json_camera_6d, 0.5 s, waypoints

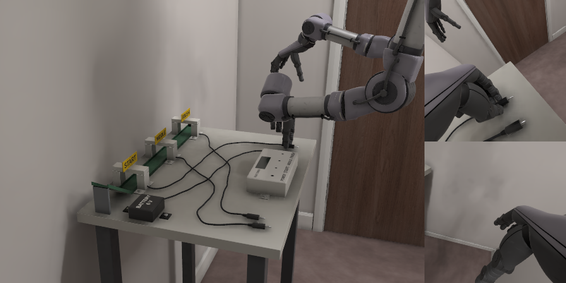R 278 -243 1750, 0 93 37, -81 -22 54, 96, tips 15 -12 123, 26 105 124, 5 106 125, -16 106 122, -40 102 103. L 228 4 1435, 4 93 36, -30 35 -89, 6, tips 14 -36 125, 21 -57 126, 5 -55 125, -11 -40 59, -27 -37 54. Base. Camera 556, 0 -93 -37
{"right": {"position": [0.278, -0.243, 1.750], "rotation": [-0.581, 0.300, -0.757, -0.814, -0.217, 0.539], "gripper": 0.096, "thumb": [0.015, -0.012, 0.123], "index": [0.026, 0.105, 0.124], "middle": [0.005, 0.106, 0.125], "ring": [-0.016, 0.106, 0.122], "little": [-0.040, 0.102, 0.103]}, "left": {"position": [0.228, 0.004, 1.435], "rotation": [0.953, 0.072, -0.294, -0.300, 0.350, -0.887], "gripper": 0.006, "thumb": [0.014, -0.036, 0.125], "index": [0.021, -0.057, 0.126], "middle": [0.005, -0.055, 0.125], "ring": [-0.011, -0.040, 0.059], "little": [-0.027, -0.037, 0.054]}, "base": [0.000, 0.000, 0.000]}

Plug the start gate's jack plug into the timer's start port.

{"right": {"position": [0.278, -0.243, 1.749], "rotation": [-0.581, 0.300, -0.757, -0.814, -0.217, 0.539], "gripper": 0.096, "thumb": [0.015, -0.012, 0.123], "index": [0.026, 0.105, 0.124], "middle": [0.005, 0.106, 0.125], "ring": [-0.016, 0.106, 0.122], "little": [-0.040, 0.102, 0.103]}, "left": {"position": [0.229, -0.022, 1.424], "rotation": [0.955, 0.069, -0.289, -0.294, 0.351, -0.889], "gripper": 0.000, "thumb": [0.017, -0.056, 0.117], "index": [0.020, -0.045, 0.121], "middle": [0.005, -0.048, 0.121], "ring": [-0.012, -0.042, 0.056], "little": [-0.027, -0.039, 0.051]}, "base": [0.000, 0.000, 0.000]}
